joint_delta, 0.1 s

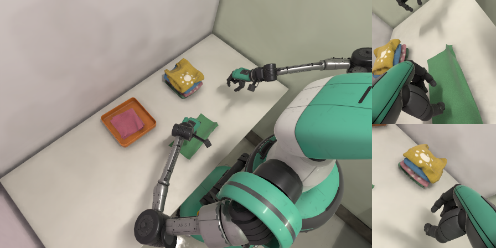R joints 63 95 -83 136 37 -44 59, 395 -301 135, 5 0 -100, 100 8 5, 13, tips 15 27 125, 15 67 125, 6 43 74, -10 40 66, -21 39 60. L joints 44 43 -64 116 60 -58 -11, 370 13 72, -1 1 -100, -29 96 1, 21, tips 15 -22 125, 15 -72 125, 7 -43 74, -10 -40 66, -21 -39 60. Torso joints 277. Base. Camera 158 403 992, 26 -39 -88, -72 -69 10

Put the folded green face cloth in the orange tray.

R500500500500500501500501t500500500i500499500m500500499r500500500l500500499 L513469485460533499428499t500500500i500500500m500500500r500500499l500500500 B500500500
